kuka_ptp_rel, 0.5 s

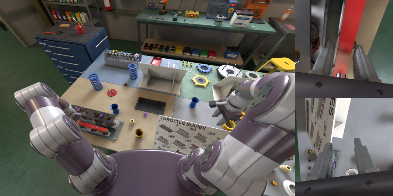R joints 38 -7 26 113 0 48 45, 289 -366 1073, 0 1 -100, 99 12 0, 38. L joints 43 39 32 80 0 30 32, 367 478 860, -1 -1 -100, -97 25 1, 36. Torso joints 736. Base. Head 0 52. Camera 16 0 1604, 61 0 -79, 0 -100 0

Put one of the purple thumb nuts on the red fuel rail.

R: PTP_REL {A1 0.10, A2 0.02, A3 0.02, A4 0.00, A5 0.03, A6 -0.04, A7 -0.12}
L: PTP_REL {A1 -0.14, A2 -2.36, A3 -0.58, A4 1.31, A5 -0.02, A6 1.61, A7 0.16}
L: GRIP(35.8)
